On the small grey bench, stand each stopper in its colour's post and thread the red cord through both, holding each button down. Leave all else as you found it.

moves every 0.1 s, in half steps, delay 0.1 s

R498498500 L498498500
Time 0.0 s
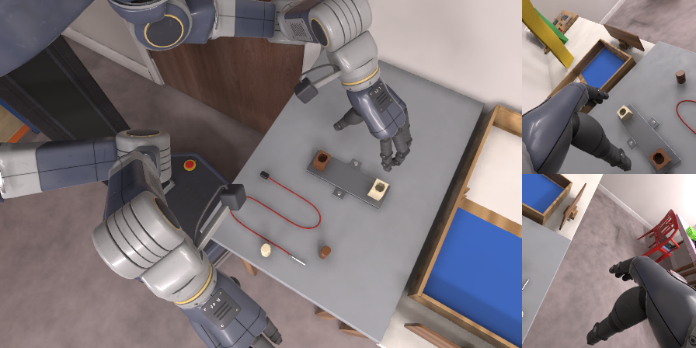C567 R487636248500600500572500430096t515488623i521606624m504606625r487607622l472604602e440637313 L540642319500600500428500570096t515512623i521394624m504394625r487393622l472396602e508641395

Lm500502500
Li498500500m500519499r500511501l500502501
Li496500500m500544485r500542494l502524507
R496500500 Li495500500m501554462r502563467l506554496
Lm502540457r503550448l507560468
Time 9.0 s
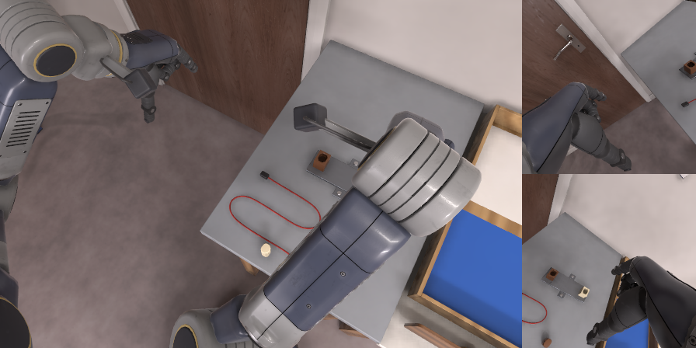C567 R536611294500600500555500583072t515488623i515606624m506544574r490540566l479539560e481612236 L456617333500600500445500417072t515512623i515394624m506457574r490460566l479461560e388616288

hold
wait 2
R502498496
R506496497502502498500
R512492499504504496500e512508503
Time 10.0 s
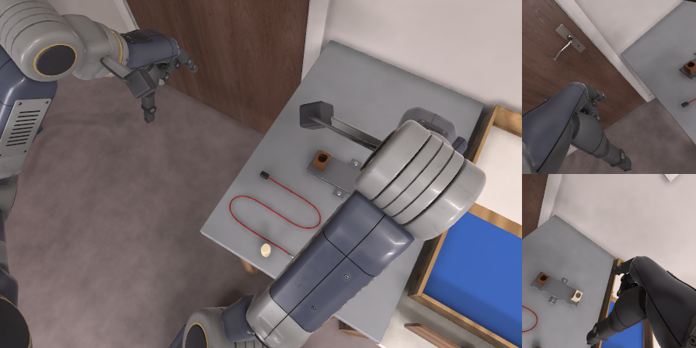C567 R540609295505600504559493581072t515488623i515606624m506544574r490540566l479539560e485615236 L456617333500600500445500417072t515512623i515394624m506457574r490460566l479461560e388616288

R536474501517512486500e546532500
R534474503517510484500e554536497
R532476503516510482500e560538492
R528480501516510482500e563540486
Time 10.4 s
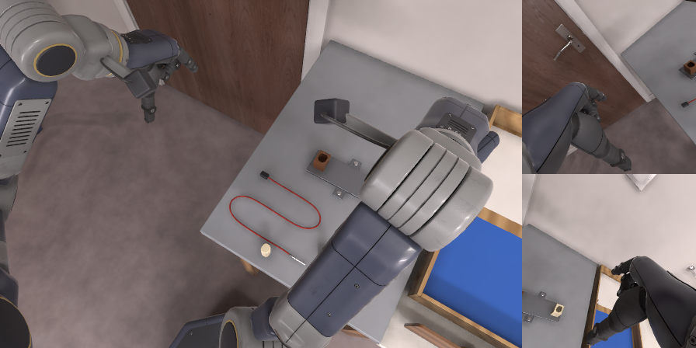C567 R548603297517597514564478574072t515488623i515606624m506544574r490540566l479539560e495622236 L456617333500600500445500417072t515512623i515394624m506457574r490460566l479461560e388616288

R520486502516506482500e564542480
R512496503517502484500e566544472
R504508504515500487500e567544466
R498520502513498489500e565542460
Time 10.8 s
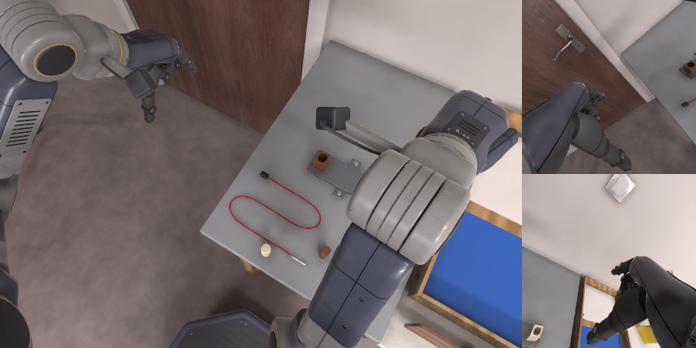C567 R553600298531592525563461567072t515488623i515606624m506544574r490540566l479539560e509631232 L456617333500600500445500417072t515512623i515394624m506457574r490460566l479461560e387616288

R488534503509494491500e560540452
R480546502506492495500e557536448
R472560499504490502500e551534443
R463574493503488506500e544534438
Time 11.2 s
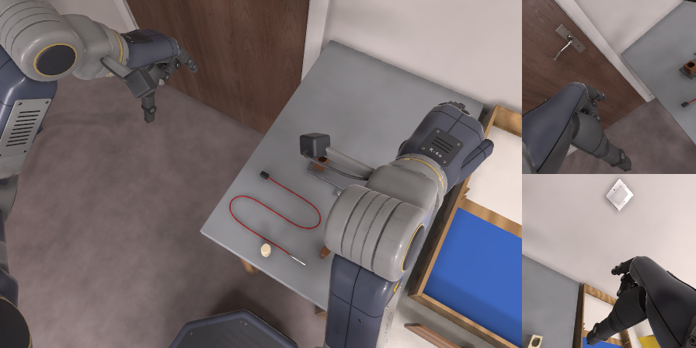C567 R551607300536588533558452566072t515488623i515606624m506544574r490540566l479539560e522640222 L456617333500600500445500417072t515512623i515394624m506457574r490460566l479461560e387616288

R455582488499486510500e536532436
R448588481498486516500e528528437
R441590475496486520500e520524438
R437590470494488525500e512520439
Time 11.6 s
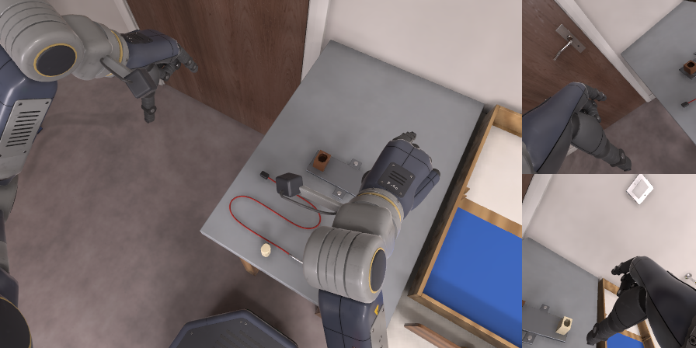C567 R541626298526590536555456571072t515488623i515606624m506544574r490540566l479539560e531647208 L456617333500600500445500417072t515512623i515394624m506457574r490460566l479461560e387616288

R431584466492490527500e507516443
R428578463493490529500e501514448
R426568461493490531500e497512450
R428558461493492531500e494510456
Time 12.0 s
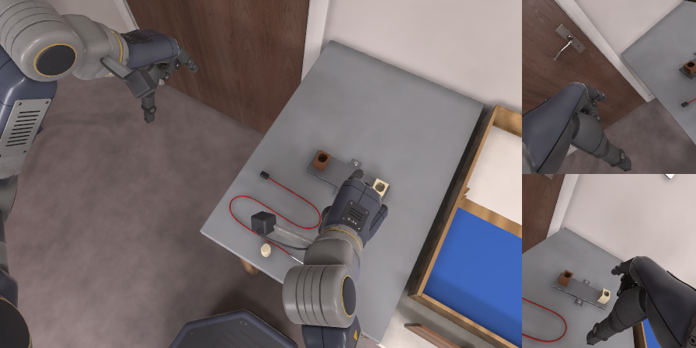C567 R527643292508594533555469577072t515488623i515606624m506544574r490540566l479539560e532651194 L456617333500600500445500417072t515512623i515394624m506457574r490460566l479461560e387616288

R430548462493494529500e490508463
R434540464492496527500e489508469
R441530467494496525500e490506475
R447522471494496523500e490504479
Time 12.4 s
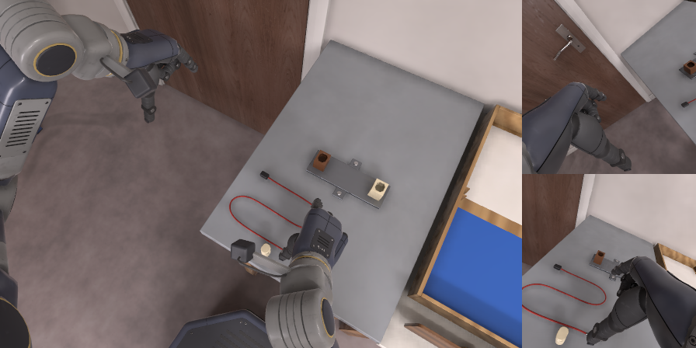C567 R508657283482595527557488582072t515488623i515606624m506544574r490540566l479539560e530653185 L456617333500600500445500417072t515512623i515394624m506457574r490460566l479461560e387616288

R458514476496498518500e493502485
R468508481497498514500e495502488
R479504488499498508500
R489502493498500504500
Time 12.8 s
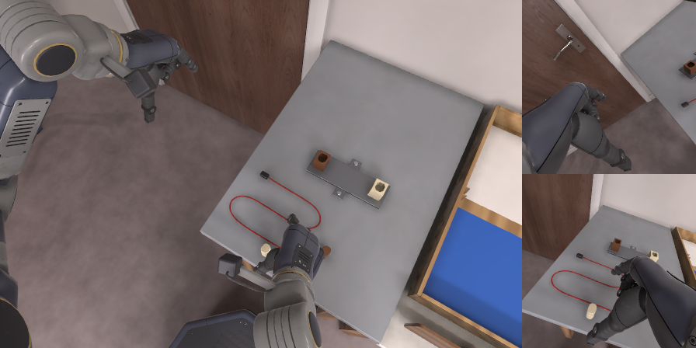C567 R498660277468592523556498583072t515488623i515606624m506544574r490540566l479539560e527654181 L456617333500600500445500417072t515512623i515394624m506457574r490460566l479461560e388616288

hold
hold
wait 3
R502498496
hold
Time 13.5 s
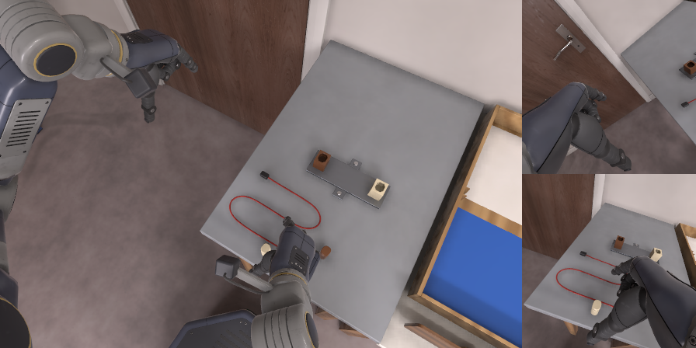C567 R496660277466591523556500583072t515488623i515606624m506544574r490540566l479539560e527654181 L456617333500600500445500417072t515512623i515394624m506457574r490460566l479461560e388616288

hold
R494520499500498500500t500502501i500498501 L514512483498502496500t500498501i500502501
R488542501500496500500t500510502i500490502 L531528465495504492500t500490502i500510502
R486544505t500512501i500488501 L544542452491506491500t500488501i500512501
